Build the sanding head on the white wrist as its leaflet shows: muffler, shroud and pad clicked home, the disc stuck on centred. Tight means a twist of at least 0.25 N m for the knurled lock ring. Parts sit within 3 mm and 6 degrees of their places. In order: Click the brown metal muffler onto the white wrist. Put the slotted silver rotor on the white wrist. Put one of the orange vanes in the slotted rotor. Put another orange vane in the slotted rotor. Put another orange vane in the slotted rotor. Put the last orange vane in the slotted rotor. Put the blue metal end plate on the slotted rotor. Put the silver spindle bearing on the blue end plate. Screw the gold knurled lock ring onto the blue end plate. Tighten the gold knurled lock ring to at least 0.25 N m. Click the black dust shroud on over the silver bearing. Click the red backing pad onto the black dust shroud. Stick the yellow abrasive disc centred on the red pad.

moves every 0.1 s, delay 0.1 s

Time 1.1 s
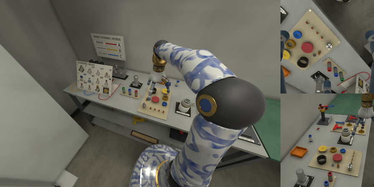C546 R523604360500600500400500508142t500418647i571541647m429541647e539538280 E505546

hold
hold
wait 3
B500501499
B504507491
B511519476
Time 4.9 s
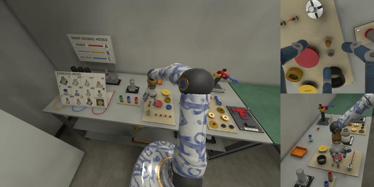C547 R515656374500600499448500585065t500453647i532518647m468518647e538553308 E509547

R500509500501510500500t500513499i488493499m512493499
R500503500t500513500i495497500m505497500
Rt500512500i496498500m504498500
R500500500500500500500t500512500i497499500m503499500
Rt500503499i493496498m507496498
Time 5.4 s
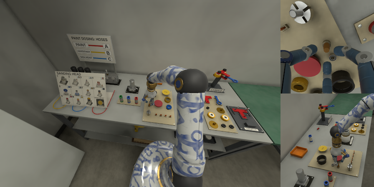C547 R514661374500600500462500593031t500474647i519511647m481511647e537554310 E509547

Rt500512494i480488490m520489490
R501500499t500501500i499499500m501499500
R501505499t500508497i493496496m507496496
R501511499t500495503i510506504m490506504
R500515500t500498502
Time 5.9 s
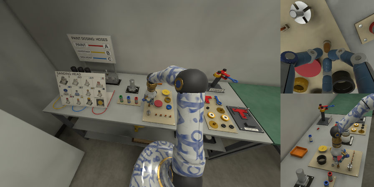C547 R515662374500600500462500593011t500482644i510505643m491506643e537554310 E509547

R500515500t500497503i508505504m492504504
R500512500
R500509500
hold
hold
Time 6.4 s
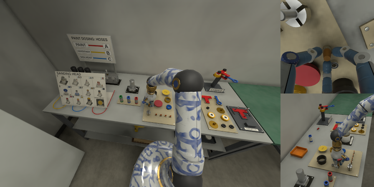C547 R515669374500600500462500593023t500480647i517510647m483509647e536557313 E509547

hold
R500500500t500506500i495497500m505498500
hold
Rt500506500i495497500m505497500
Rt500503499i497498499m503498499
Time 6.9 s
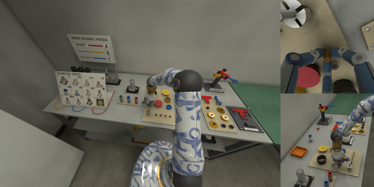C547 R515670374500600500462500593014t500485647i513508647m487508647e536557313 E509547

Rt500505497i493496496m507496496
Rt500507496i490494494m509494494
Rm509495495
Rt500508496m509495495
Ri490495495
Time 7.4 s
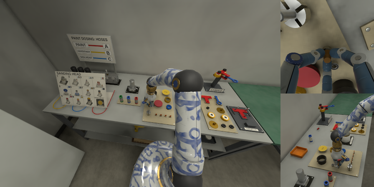C547 R515670374500600500462500593011t500486646i512507646m488507646e536557313 E509547

hold
Ri490494494
R500494500t500512494i485491491m515492491
R501484500t500513493i483490489m517491490
R509475499500503500500t500514493m517490489
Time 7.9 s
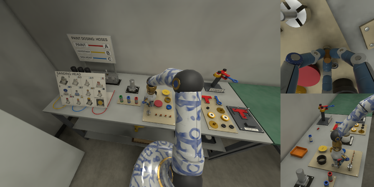C547 R515667374500600500462500593011t500487646i512507646m489507646e537556312 E509547

R522469498500509500500i482489489m517490489
R536470496499513500500t500514492i482489488m518490488
R547475495499514500500t500515492i481488487m519489488
R552480495500514500500i480488487
R554482495500514500500
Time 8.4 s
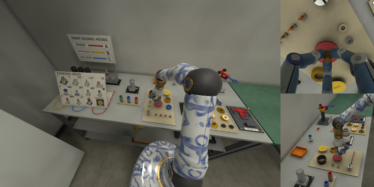C547 R534653372500600500483500599010t500487646i512507646m489507646e543549302 E509547

R554482494499514500500
R554483494499514500500
R554483495500514500500
R555483495500515499500
R555484494500514499500
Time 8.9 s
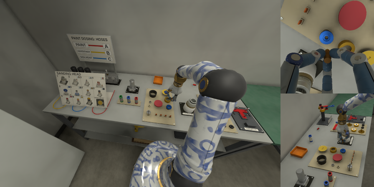C547 R560645370499600500506500600010t500487646i512507646m489506646e549547298 E509547

R555485494500514499500
R554487494499514500500
R555490495499514500500
R556494495500514499500
R557497494500514499500
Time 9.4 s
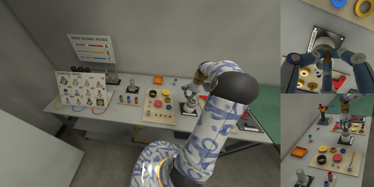C547 R589638368499600500532501595010t500487646i512507646m489506646e558548297 E509547

R553500494500514499500
R546505495500514499500
R534510496500514499500
R519514498500514499500
R507513499500511499500
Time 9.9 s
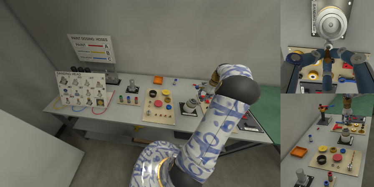C547 R613641365499600499555501583010t500487646i512507646m489506646e568555301 E509547

R501507500501506500500
hold
R500499500
hold
R500500500
R500502501500500499500
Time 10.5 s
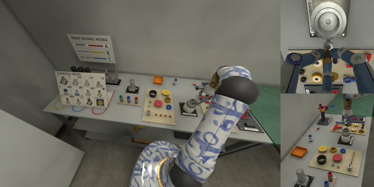C547 R614643365499600500562500579010t500487646i512507646m489506646e569556302 E509547

R499502501
R499502501500500499500
R500503501
R500504501
R500505500
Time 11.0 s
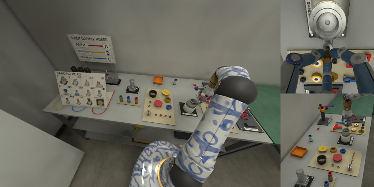C547 R614644366501600500562499579010t500487646i512507646m489506646e569556303 E509547

R499505499
R500505500
R500505500
R500505500
R500504500
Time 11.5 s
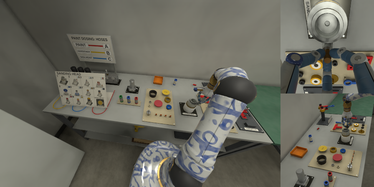C547 R613647366501600500562500579010t500487646i512507646m489506646e569557303 E509547

R500503500
R500502500
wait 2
R500502500
R500504500
R500506500
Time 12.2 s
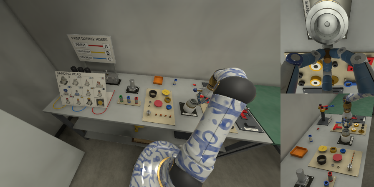C547 R614649366501600500562499579010t500487646i512507646m489506646e569557304 E509547

R500508500
R500509500500500500500
R500511500
R500513500t500515492i480489487m519489487
R501500501500500500500
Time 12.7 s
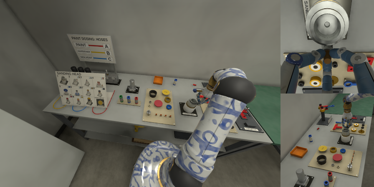C547 R614649366501600501562498579010t500488645i511506645m489506645e569557304 E509547

R501500501
hold
R500501500500500500500
hold
hold
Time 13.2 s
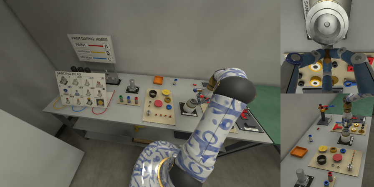C547 R613649366501600501562499579010t500487646i512507645m489506645e569557304 E509547

R501499500
R501498500
R500498500
R500498500500500500500
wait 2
Rt500508496i490494494m510494494
R500499500t500501500i499500500m501500500
Rt500499500i501500500m499500500
Rt500499500i501501500m499501500
Rt500498499i501501499m499501499
Rt500498499i502501499m498501499
Rt500496500i503502500m497502500
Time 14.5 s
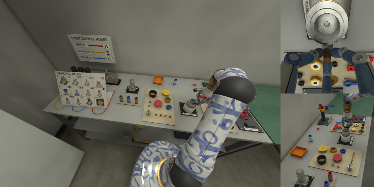C547 R613649366501600501562499579016t500484646i514508646m487508645e569557304 E509547

hold
R500498500t500497501i502502501m497502501
R500490500i502501501
R498480499i501500501
R488472498
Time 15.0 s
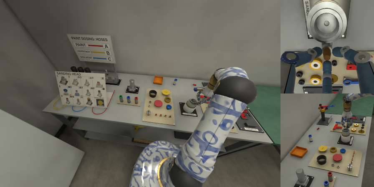C547 R613644366501600501562499579024t500480647i517510647m483510646e568556302 E509547

R476469497
R461478496
R450489494
R445497494
R445499494499500501500
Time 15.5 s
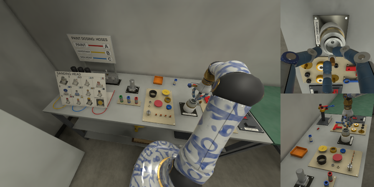C547 R592635363502600501562498579024t500480647i517510647m483510646e556546294 E509547

R445501494
R445501494
R444501494
R444501493
R445501493
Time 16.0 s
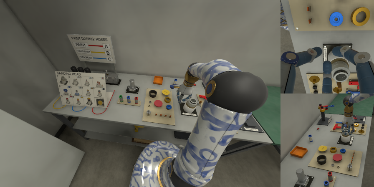C547 R566636360501600500562499579024t500480647i517510647m483510646e547542288 E509547

R445500494
R445500494
R444501494
R444502494
R445503494
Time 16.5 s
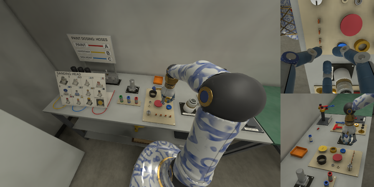C547 R533636356501600500562499579024t500480647i517510647m483510646e538539282 E509547

R448511494
R453520495
R466529496
R480534498
R492530499500500502500
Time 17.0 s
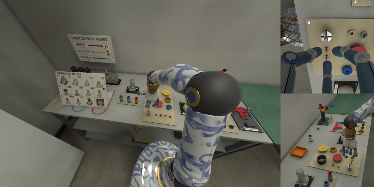C547 R512648353501600500562499579024t500480647i517510647m483510646e533541288 E509547

R498522500
R500511499
R501503500
R501500500
hold
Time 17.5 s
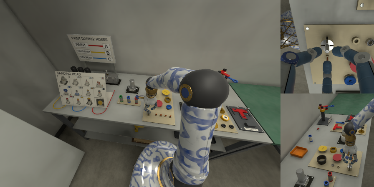C547 R512654353500600500562500579024t500480647i517510647m483510646e532543291 E509547

R500501500t500503500i497499500m501499501
R500505500t500503499i496498498m502499499
R501511500t500506497i492496496m507496497
R501514500t500501500i499499500m501499500
R501514500t500503499i496498499m504498499
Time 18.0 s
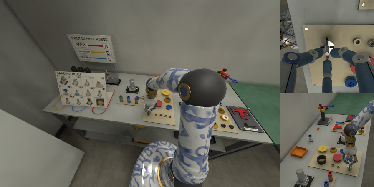C547 R512657353500600500562500579014t500485645i512507645m486508645e532543293 E509547

R500512500t500506498i493496497m507496497
R500509500t500499501i502501501m499501501
Ri505503502
Rt500495502i507504503m495503503
R500500500t500498501i503502501m498501501
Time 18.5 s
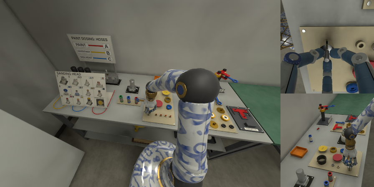C547 R512662353500600500562500579015t500484646i513508646m487508646e532545296 E509547

Rt500504500i497498500m503498500
Rm504497500
Rt500505500i496498500m504497500
Rt500501500i499500500m501499500
Rt500504498i496498497m505498497
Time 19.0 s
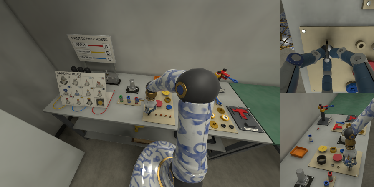C547 R512662353500600500562500579010t500487647i511507646m489506647e532545296 E509547

Rt500508496i491495495m509495495
Rt500509495i490494494m510494493
Rt500507496m509494494
Rt500505497i494496497m507496496
Rm506496497
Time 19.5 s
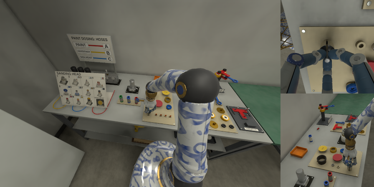C547 R512662353500600500562500579006t500489646i509505645m491505645e532545296 E509547

hold
hold
hold
R500489500t500506497i493496496m507495495
R503478501t500507497i492496496m508494495
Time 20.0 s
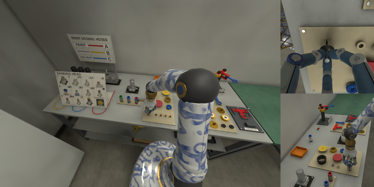C547 R512661353500600500562500579006t500489646i509505645m491505645e532545295 E509547

R516470502
R530468504t500508496i491495495m509494495
R543472507t500509496i490494494m510493494
R551477508t500510494i489493492m512492492
R554481508t500511494i488493492m513492492
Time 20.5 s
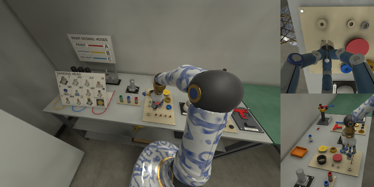C547 R529646356499600500562500579005t500489646i509505645m491505645e538541287 E509547

R554483508
R554484509500500499500
R555484509
R554484508
R555484508
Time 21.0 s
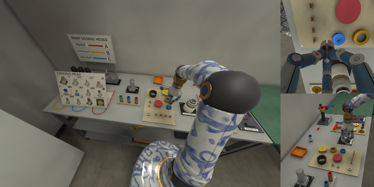C547 R558638361499600500562500579005t500489645i508505644m491505645e545541288 E509547

R554483508
R555483508
R555484508
R553486508
R548489508
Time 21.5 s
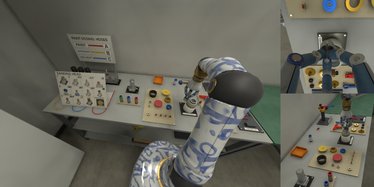C547 R584630365499600500562500579005t500489645i508505644m491505645e552545292 E509547

R541494506
R527504504
R514511502
R504508501
R501502500
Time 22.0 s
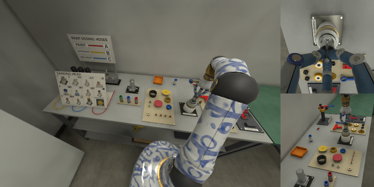C547 R599631368499600500562501579005t500489645i508505644m491505645e560550299 E509547

hold
hold
hold
R500501500499502499500
R500504500499503499500
R499505501498503499500
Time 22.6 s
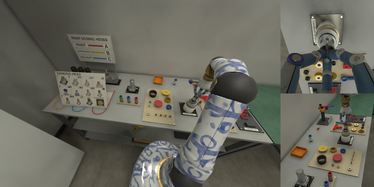C547 R600632368501600499563500578005t500489645i508505644m491505645e560550299 E509547

R500505501498503499500i489493493m512491492
R500505500
R500504500500501500500
R500504499
R500505499
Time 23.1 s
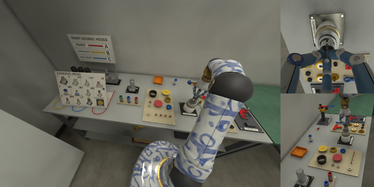C547 R600635368501600498566501575005t500489645i508505644m491505645e560551301 E509547

R500505500
R500504500
R500504500
R500504499
R500505500
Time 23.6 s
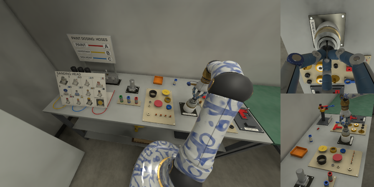C547 R600638368501600498566501575005t500489645i508505644m491505645e561552301 E509547

R500505500
R500504500
R500504500
R500505500
R500505500
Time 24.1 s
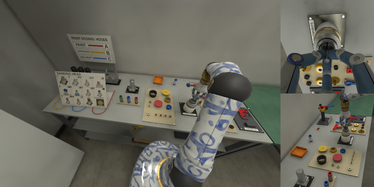C547 R600641368501600498566501575005t500489645i508505644m491505645e561553302 E509547

R500505499
R500505499t500508496i492494495m509493494
Rt500503498i497498498m503498498
Rt500499500i501500500m499500500
Rt500499500i501501500m499501500
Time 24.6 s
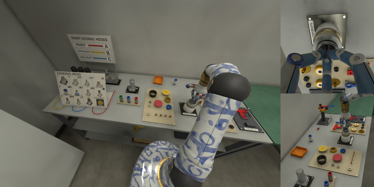C547 R600643368501600498566501575008t500487646i510506645m489506646e561553303 E509547

Rt500498500i501501500m499501500
Rt500498500i502501500m498501500
Rt500497500i503502500m497501500
Ri502501500m497501500
Rt500497500i503502501m497502500
hold
Ri503501502m498502501
